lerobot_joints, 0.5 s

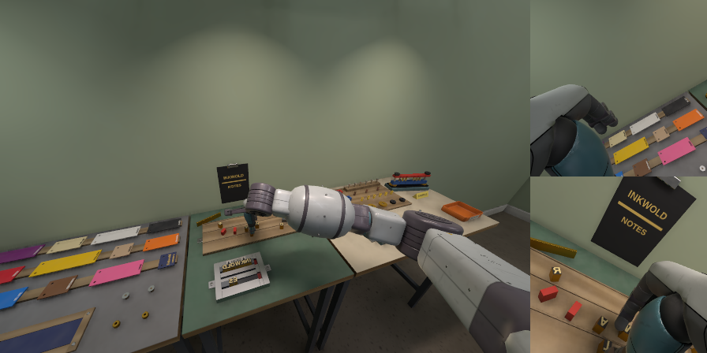R joints 82 47 -66 114 33 -85 71, 737 -171 67, 4 0 -100, 98 -19 4, 13, tips 22 35 153, 23 82 155, 9 55 93. L joints 122 77 -56 122 87 -97 43, 561 378 478, 0 0 -100, -100 0 0, 119, tips 22 14 152, 30 -130 154, 6 -130 154. Torso joints 460. Camera 211 -32 595, 82 -31 -48, -35 -94 0
{"right_j1.pos": 82.4, "right_j2.pos": 46.9, "right_j3.pos": -65.8, "right_j4.pos": 114.1, "right_j5.pos": 32.7, "right_j6.pos": -84.7, "right_j7.pos": 71.4, "right_grip.pos": 11, "right_thumb_x.pos": 21.9, "right_thumb_y.pos": 34.5, "right_thumb_z.pos": 153.4, "right_index_x.pos": 22.9, "right_index_y.pos": 81.6, "right_index_z.pos": 154.7, "right_middle_x.pos": 8.6, "right_middle_y.pos": 54.5, "right_middle_z.pos": 92.6, "left_j1.pos": 121.7, "left_j2.pos": 76.9, "left_j3.pos": -55.8, "left_j4.pos": 121.9, "left_j5.pos": 86.7, "left_j6.pos": -97.2, "left_j7.pos": 42.7, "left_grip.pos": 100, "left_thumb_x.pos": 21.5, "left_thumb_y.pos": 13.6, "left_thumb_z.pos": 151.9, "left_index_x.pos": 29.9, "left_index_y.pos": -129.6, "left_index_z.pos": 153.6, "left_middle_x.pos": 5.8, "left_middle_y.pos": -130.2, "left_middle_z.pos": 154.5, "t1.pos": 460.2}

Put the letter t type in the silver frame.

{"right_j1.pos": 81.6, "right_j2.pos": 46.9, "right_j3.pos": -66.1, "right_j4.pos": 114.1, "right_j5.pos": 31.2, "right_j6.pos": -84.0, "right_j7.pos": 71.9, "right_grip.pos": 11, "right_thumb_x.pos": 21.6, "right_thumb_y.pos": 34.3, "right_thumb_z.pos": 153.5, "right_index_x.pos": 22.7, "right_index_y.pos": 80.9, "right_index_z.pos": 154.6, "right_middle_x.pos": 8.6, "right_middle_y.pos": 54.6, "right_middle_z.pos": 92.4, "left_j1.pos": 121.7, "left_j2.pos": 76.9, "left_j3.pos": -55.8, "left_j4.pos": 121.9, "left_j5.pos": 86.7, "left_j6.pos": -97.2, "left_j7.pos": 42.8, "left_grip.pos": 100, "left_thumb_x.pos": 21.5, "left_thumb_y.pos": 13.6, "left_thumb_z.pos": 151.9, "left_index_x.pos": 29.9, "left_index_y.pos": -129.6, "left_index_z.pos": 153.6, "left_middle_x.pos": 5.8, "left_middle_y.pos": -130.2, "left_middle_z.pos": 154.5, "t1.pos": 460.2}
